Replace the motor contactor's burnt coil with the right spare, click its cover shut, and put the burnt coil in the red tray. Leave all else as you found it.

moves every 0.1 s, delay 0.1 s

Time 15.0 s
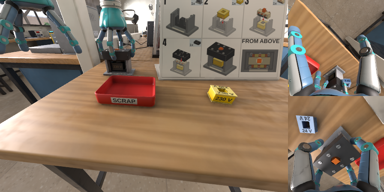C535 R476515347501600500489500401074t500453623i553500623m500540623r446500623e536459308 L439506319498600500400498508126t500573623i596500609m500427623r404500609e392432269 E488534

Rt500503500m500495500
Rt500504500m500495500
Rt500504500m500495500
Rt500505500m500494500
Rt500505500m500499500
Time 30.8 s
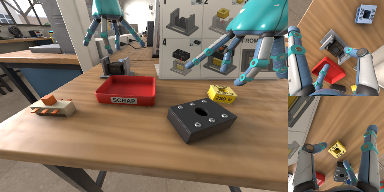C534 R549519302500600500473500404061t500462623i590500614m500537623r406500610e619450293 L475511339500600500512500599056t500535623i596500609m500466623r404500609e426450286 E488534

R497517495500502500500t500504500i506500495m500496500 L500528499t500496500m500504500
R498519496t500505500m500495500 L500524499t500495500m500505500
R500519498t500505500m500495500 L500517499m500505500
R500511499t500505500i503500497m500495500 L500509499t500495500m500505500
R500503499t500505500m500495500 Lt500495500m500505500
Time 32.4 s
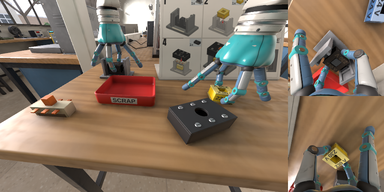C535 R548529301500600500471500404038t500474623i585500617m500526623r415500617e618455296 L474524339500600500511500599039t500526623i587500616m500474623r413500616e426456287 E488534

R500486499 L500486499i494500503r506500503
R497475500t500516493i502500499m500476489r501500501 L500473499i494500503r506500503
R481467504500499500500r505500503 L501459499i494500503r506500503
R462465508500497500500 L494455498
R447474511500496500500r502500501e449492530 L461471496i496500502r504500502
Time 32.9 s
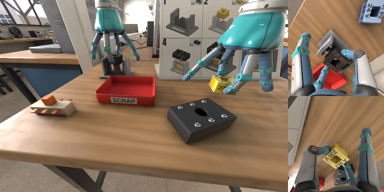C534 R543518302500600500472500404038t500474623i583500619m500526623r418500619e611450300 L474511339500600500512500599039t500526623i578500620m500474623r422500620e425448286 E488534

R439485513500496500500r501500500e441495530 L428492492
R437490516500496500500 L420505491e438495481
R439491520500496500500r502500501 L430508491
R442491525500496500500r503500502 L437507491
R443491530500496500500 L436509491
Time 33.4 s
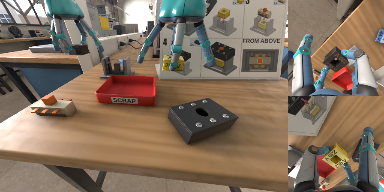C535 R510512312500600499479499402038t500474623i584500618m500526623r420500620e579450312 L440510336501600500512500599038t500526623i575500622m500474623r425500622e395445276 E488534

R445491536501496501500 L435509492
R450492540501496501500r500500499 L440507492
R454493540501496501500 L452505494500500501500
R458495538501496501500 L465504496
R469500530r502500501 L481501497
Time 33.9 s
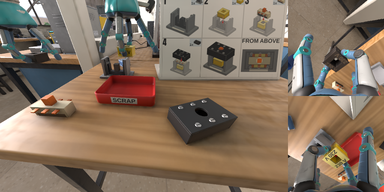C535 R483508332501600499487499401038t500474623i584500618m500526623r423500621e549453312 L409515332500600500512500599038t500526623i575500622m500474623r425500622e381448266 E488534

R481506520
R491506510
hold
R500498500501499500500
L500498499
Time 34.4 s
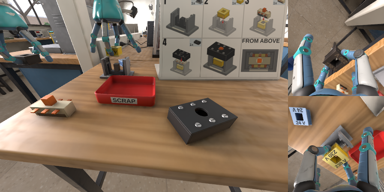C535 R475510340500600499488499401038t500474623i584500618m500526623r425500622e540456309 L406515332500600500512500599038t500526623i575500622m500474623r425500622e380449266 E488534

hold
R501499499
R501503499
R501507499
R501510499e502502500
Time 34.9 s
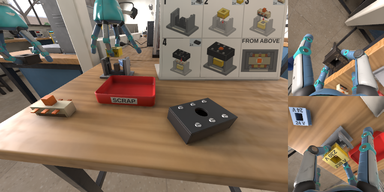C535 R475512340500600500489500401038t500474623i584500618m500526623r425500622e541457310 L406515332500600500512500599038t500526623i575500622m500474623r425500622e380449266 E488534

R501512499
R500510499
R500509498
R500508499
R501507499
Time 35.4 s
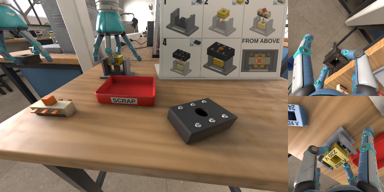C535 R475519340500600499489500401038t500474623i584500618m500526623r425500622e541459310 L406515332500600500511500599038t500526623i575500622m500474623r425500622e380449266 E488534

R500507499
R500507499
R500507499
R501506499
R501504499
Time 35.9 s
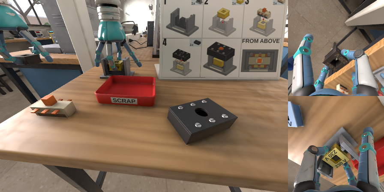C535 R475524340500600500489500401038t500474623i584500618m500526623r425500622e541462310 L406515332500600500512500599038t500526623i575500622m500474623r425500622e380449266 E488534

R500502499
R500501499
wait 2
Rt500509497m500486495
R500498499t500501500m500499500
R500497499t500499500m500501500
R500495499t500498500m500502500
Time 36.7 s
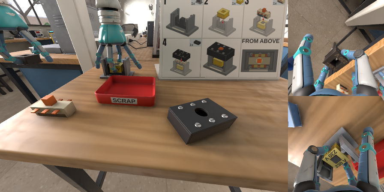C535 R475524340500600500489500401041t500473623i584500618m500528623r425500622e540462310 L406515332500600500511500599038t500526623i575500622m500474623r425500622e380449266 E488534

R500485499t500497500m500503500
R500473499t500493500i503500498m500506500r495500498
R501462499i505500496m500506500r488500494
R498458493t500505500i511500491m500495500r480500487
R485472462t500505500m500494500e497480497
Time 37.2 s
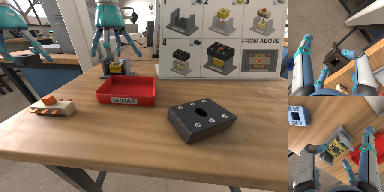C535 R475510339500600500489500401052t500467623i587500616m500533623r414500617e541455310 L406515332500600500512500599038t500526623i575500622m500474623r425500622e380449266 E488534

R471491430500499500500t500506500e488488494
R469502424m500498499e481495492
R473505433500499500500t500506498i504500497m500492497r499500499e478499490
R475505440500499500500t500503500i504500496m500497500r499500499e475500488
R477505443499499499500t500506498i503500498m500492498r501500500e473499485
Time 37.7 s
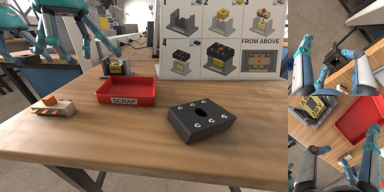C535 R459510304500600500491500400033t500476622i594500611m500523622r405500609e531452305 L406516332500600500511500599038t500526623i575500622m500474623r425500622e380449266 E488534

R481503453t500510496i499500501m500486494r503500502
R487503466500499500500t500499501i501500499m500502501r499500499
R493500482i501500499
hold
Ri503500497
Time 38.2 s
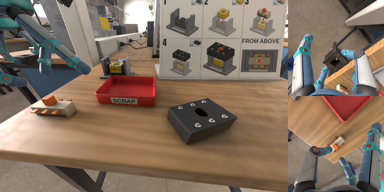C534 R453511289501600500492500400033t500477623i594500611m500523623r404500608e523451300 L406515332500600500512500599038t500526623i575500622m500474623r425500622e380449266 E488534

Rt500499500
hold
hold
R500512500t500505500i502500498m500495500
R499525500
R499529500t500505500m500495500
